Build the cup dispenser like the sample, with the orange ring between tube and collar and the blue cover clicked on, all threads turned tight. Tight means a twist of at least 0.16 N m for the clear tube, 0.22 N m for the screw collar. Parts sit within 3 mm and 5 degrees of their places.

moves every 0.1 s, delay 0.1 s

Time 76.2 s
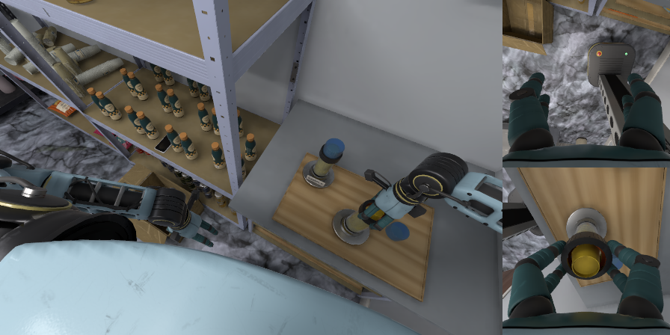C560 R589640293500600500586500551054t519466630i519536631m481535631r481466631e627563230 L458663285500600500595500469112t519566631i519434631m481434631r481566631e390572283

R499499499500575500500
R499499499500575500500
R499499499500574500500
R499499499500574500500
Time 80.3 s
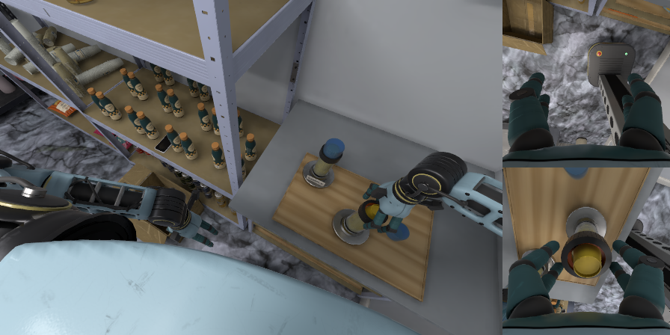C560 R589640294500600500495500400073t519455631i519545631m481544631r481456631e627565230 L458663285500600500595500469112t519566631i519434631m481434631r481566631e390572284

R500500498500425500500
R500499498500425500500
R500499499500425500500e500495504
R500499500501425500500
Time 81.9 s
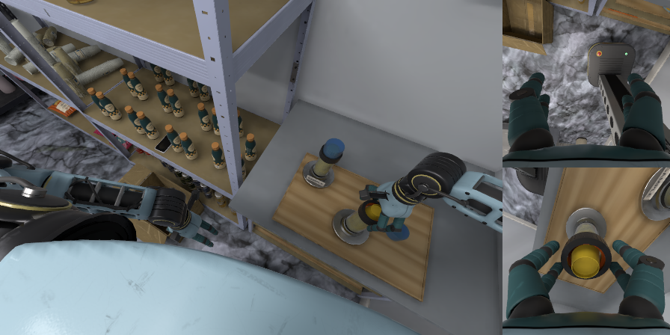C560 R589640294500600500485500599073t519455631i519544631m481544631r481456631e627561232 L458663285500600500595500469112t519566631i519434631m481434631r481566631e390572284

R500500499500470500500
hold
hold
hold
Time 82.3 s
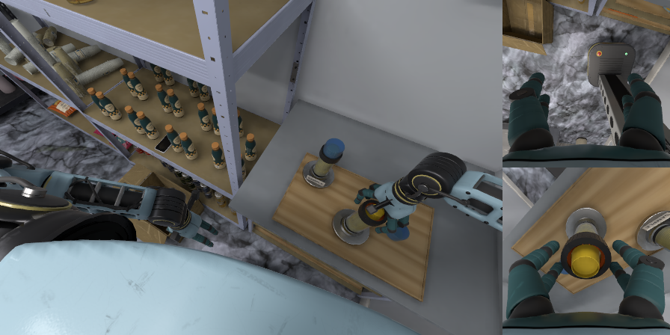C560 R589640294500600500460500592073t519455631i519544631m481544631r481456631e627560232 L458663285500600500595500469112t519566631i519434631m481434631r481566631e390572284

R500499499
hold
R500499499500502500500t500513500i500489500m500488500r500511500
R500499499500505500500r500512500
R500500499500518500500t500512500i500489500m500489500r500512500
R500500499500539500500t500502500i500497500m500497500r500503500
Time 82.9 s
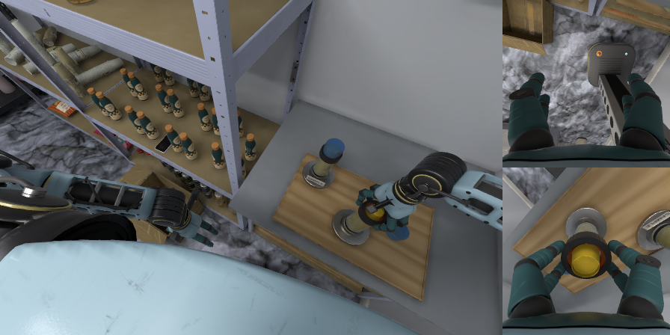C560 R589640294500600500466500594057t519464631i519537631m481537631r481463631e627560232 L458663285500600500595500469112t519566631i519434631m481434631r481566631e390572284

R499500500500557500500t500509499i500485498m500485498r500515498
R500500500500568500500t500518496i500472493m500472493r500527493
R500500500500572500500t500522495i500467491m500467491r500532491
R500500499500574500500
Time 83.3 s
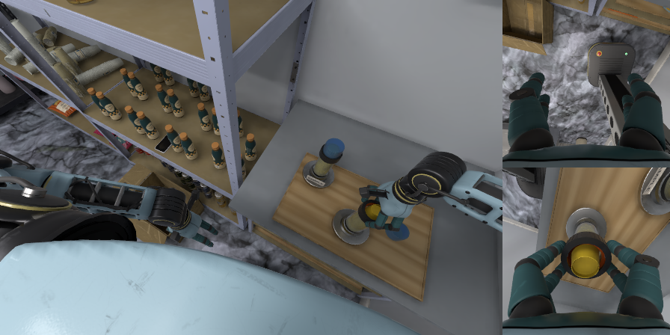C560 R589640294500600499532501595054t519465631i519535631m481535631r481465631e627561232 L458663285500600500595500469112t519566631i519434631m481434631r481566631e390572284

R500500499500575500500i500469491m500469491
R500500499500575500500
R500500499500575500500e500501499
R500500499500574500500
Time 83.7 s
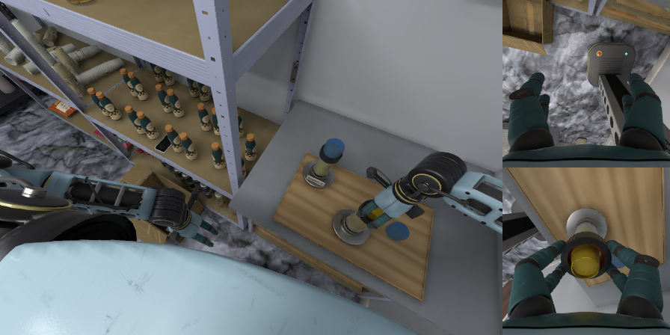C560 R589640294500600500595501530053t519466631i519535631m481535631r481465631e627563231 L458663285500600500595500469112t519566631i519434631m481434631r481566631e390572284

R500499499500574500500
R500500499500574500500
R500500499500575499500
R500500499500575499500
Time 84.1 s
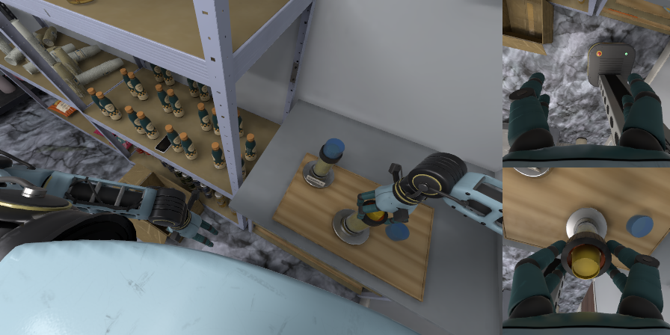C560 R590641294500600500591500459053t519466631i519535631m481535631r481465631e627564231 L458663285500600500595500469112t519566631i519434631m481434631r481566631e390572284

R500499499500575500500
R500500499500574500500e500501499
R500500499500574500500
R500500499500574500500
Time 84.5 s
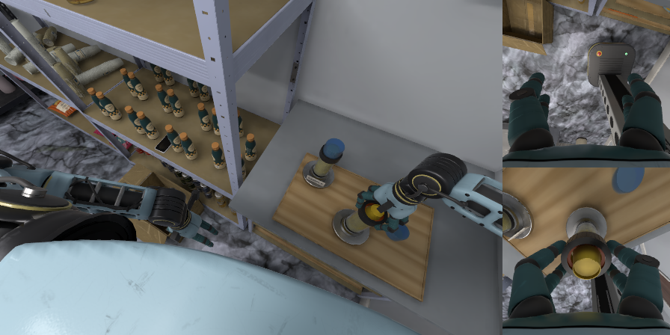C560 R589641294500600500532500405053t519466631i519535631m481535631r481465631e627565230 L458663285500600500595500469112t519566631i519434631m481434631r481566631e390572284

R500500499500574500500
R499500499500575500500
R499499499500575500500
R499500499500575500500
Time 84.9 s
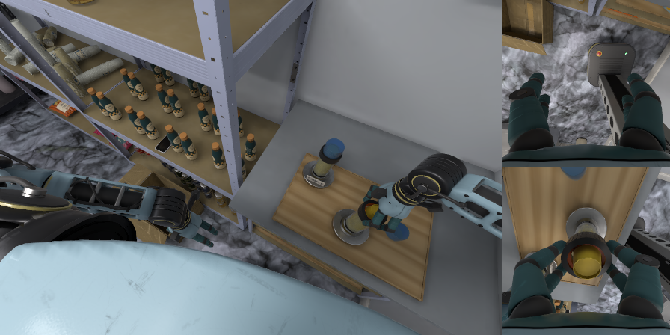C560 R589641294500600500451500413053t519466631i519535631m481535631r481465631e627566230 L458663285500600500595500469112t519566631i519434631m481434631r481566631e390572284

R499500499500574500500e500502500
R499499499500574500500
R499499499500574500500
R499500499500574500500
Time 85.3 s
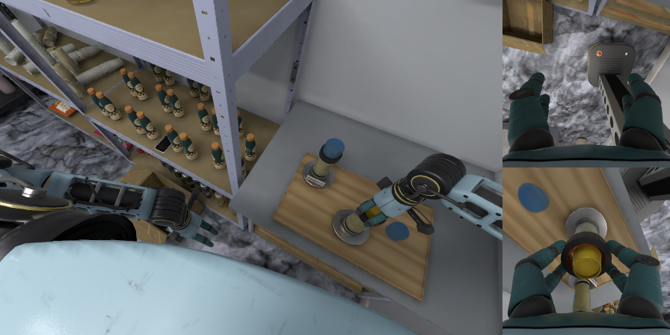C560 R589641294500600500403500477053t519466631i519535631m481535631r481465631e627567229 L458663285500600500595500469112t519566631i519434631m481434631r481566631e390572284

R499500499500574500500
R499500499500575500500
R499499499500562501500e500501499
R499499499500540501500
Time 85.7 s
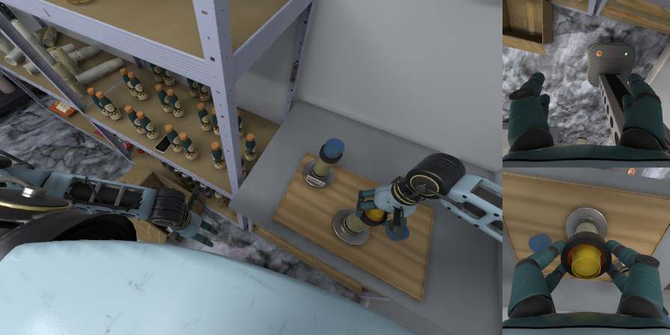C560 R589641294500600500416500554053t519466631i519535631m481535631r481465631e626568229 L458663285500600500595500469112t519566631i519434631m481434631r481566631e390572284

hold
R499499499500507500500
hold
hold
